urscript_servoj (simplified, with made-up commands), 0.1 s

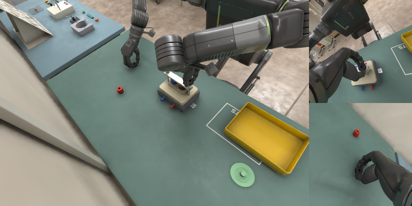R joints 125 76 -120 126 -121 59 -120, 472 -315 15, 0 0 -100, 100 -1 0, 22, tips 15 27 125, 23 63 125, 6 64 125, -11 43 56, -22 42 51. L joints 130 11 -122 67 -22 101 59, 471 56 148, 0 1 -100, 97 24 1, 22, tips 13 -27 124, 24 -64 125, 6 -65 125, -10 -42 56, -22 -42 51. Torso joints 176. Base. Camera 795 287 606, -31 -47 -83, -71 69 -13
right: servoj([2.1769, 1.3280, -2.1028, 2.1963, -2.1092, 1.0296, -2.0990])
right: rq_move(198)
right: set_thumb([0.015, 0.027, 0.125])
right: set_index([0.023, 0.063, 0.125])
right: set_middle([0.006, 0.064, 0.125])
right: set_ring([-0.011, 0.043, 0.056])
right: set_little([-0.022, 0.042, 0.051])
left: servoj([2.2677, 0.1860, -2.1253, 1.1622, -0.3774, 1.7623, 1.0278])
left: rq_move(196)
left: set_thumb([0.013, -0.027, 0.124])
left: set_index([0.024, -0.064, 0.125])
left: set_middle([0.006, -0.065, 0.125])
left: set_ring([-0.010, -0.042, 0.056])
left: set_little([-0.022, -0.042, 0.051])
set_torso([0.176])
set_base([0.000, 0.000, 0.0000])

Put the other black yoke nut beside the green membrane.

right: servoj([2.1757, 1.3293, -2.1039, 2.1971, -2.1115, 1.0285, -2.0982])
right: rq_move(237)
right: set_thumb([0.016, 0.050, 0.118])
right: set_index([0.022, 0.054, 0.123])
right: set_middle([0.006, 0.053, 0.120])
left: servoj([2.3205, 0.3274, -2.1584, 1.3226, -0.2996, 1.4793, 1.3789])
left: rq_move(236)
left: set_thumb([0.019, -0.045, 0.119])
left: set_index([0.022, -0.056, 0.123])
left: set_middle([0.006, -0.058, 0.123])
left: set_ring([-0.011, -0.042, 0.056])
left: set_little([-0.021, -0.041, 0.051])
